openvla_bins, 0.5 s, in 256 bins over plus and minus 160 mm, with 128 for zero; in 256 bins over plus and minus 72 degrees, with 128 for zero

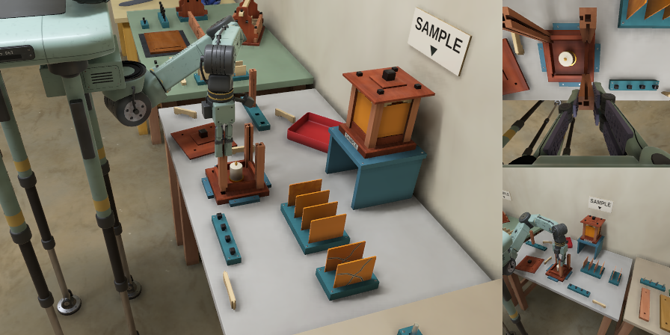R -78 -55 1225, -2 81 59, 30 57 -77, 21. Base. Camera 859, 2 -81 -59

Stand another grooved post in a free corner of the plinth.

128 131 130 128 128 128 23 128 128 128
